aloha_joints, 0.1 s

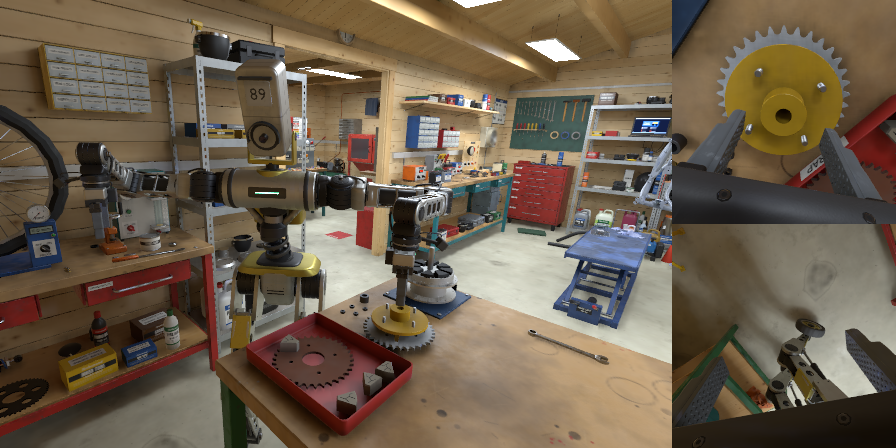R joints 105 106 -78 124 -78 114 80, 242 -442 212, 1 0 -100, -86 -50 0, 110. L joints 65 86 -62 116 -90 94 -72, 348 397 115, 0 1 -100, 98 -18 0, 70. Torso joints 418. Base. Camera 1153 280 500, -96 -6 -26, -7 100 3
[1.142, 1.505, -1.080, 2.019, -1.573, 1.644, -1.249, 0.64, 1.836, 1.844, -1.364, 2.162, -1.368, 1.989, 1.396, 1.00, 0.418, 0.000, 0.000, 0.000]

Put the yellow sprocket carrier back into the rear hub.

[1.088, 1.510, -1.115, 2.017, -1.605, 1.558, -1.256, 0.64, 1.836, 1.844, -1.364, 2.162, -1.368, 1.988, 1.395, 1.00, 0.418, 0.000, 0.000, 0.001]
